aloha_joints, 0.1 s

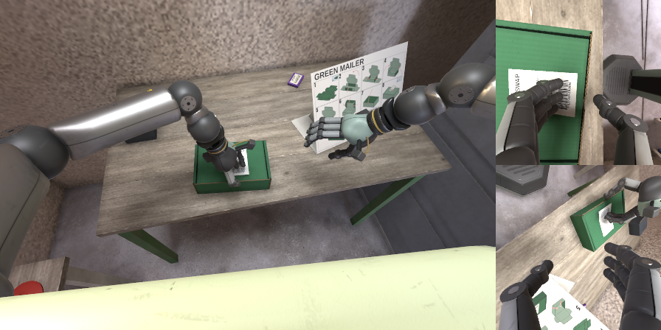R joints 97 77 -111 119 -45 11 64, 480 -254 1019, 22 54 -81, 30 75 58, 80, tips 0 -49 145, 23 48 147, 0 48 147, -23 48 146. L joints 66 22 -82 92 -74 -13 153, 482 -7 904, -4 -28 -96, -100 1 4, 47, tips 0 33 145, 23 -32 147, 0 -32 147, -23 -40 146. Torso joints 828. Base. Head -6 58. Camera 122 -9 1540, 52 -5 -85, -10 -99 0
[1.160, 0.391, -1.438, 1.608, -1.293, -0.224, 2.673, 0.37, 0.000, 0.033, 0.145, 0.023, -0.032, 0.147, 0.000, -0.032, 0.147, -0.023, -0.040, 0.146, 1.695, 1.347, -1.945, 2.072, -0.781, 0.187, 1.117, 0.63, 0.000, -0.049, 0.145, 0.023, 0.048, 0.147, 0.000, 0.048, 0.147, -0.023, 0.048, 0.146, 0.828, 0.000, 0.000, 0.000, -0.100, 1.018]

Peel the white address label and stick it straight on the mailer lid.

[1.217, 0.399, -1.475, 1.640, -1.281, -0.180, 2.712, 0.45, 0.000, 0.038, 0.145, 0.023, -0.037, 0.147, 0.000, -0.036, 0.147, -0.023, -0.056, 0.146, 1.696, 1.350, -1.945, 2.074, -0.782, 0.186, 1.117, 0.64, 0.000, -0.049, 0.145, 0.023, 0.048, 0.147, 0.000, 0.048, 0.147, -0.023, 0.048, 0.146, 0.828, 0.000, 0.000, 0.000, -0.103, 1.018]
